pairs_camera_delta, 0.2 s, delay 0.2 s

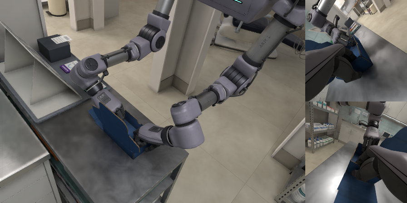R -130 64 891, 20 69 70, 71 39 -58, 0, tips 15 41 123, 21 53 125, 5 53 124, -12 43 56, -28 40 51. L -29 160 812, -36 70 61, 70 64 -32, 25, tips 15 -32 124, 23 -73 126, 5 -72 126, -11 -40 66, -27 -38 59. Base. Camera 697, 15 -72 -68

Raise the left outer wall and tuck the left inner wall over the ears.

R: position x=+0 y=+1 z=+2 rotation rx=+0.0 ry=+0.0 rz=-0.1 thumb thumb_x=+3 thumb_y=+25 thumb_z=-12 index index_x=-1 index_y=-17 index_z=-8 middle middle_x=+0 middle_y=-13 middle_z=-7 ring ring_x=+0 ring_y=+0 ring_z=+0 little little_x=+0 little_y=+0 little_z=-1 | L: position x=+0 y=+1 z=+1 rotation rx=+0.1 ry=+0.0 rz=+0.0 grip=-25 thumb thumb_x=+3 thumb_y=-26 thumb_z=-11 index index_x=-1 index_y=+15 index_z=-4 middle middle_x=+0 middle_y=+14 middle_z=-5 ring ring_x=+0 ring_y=+0 ring_z=-3 little little_x=+0 little_y=+0 little_z=-2
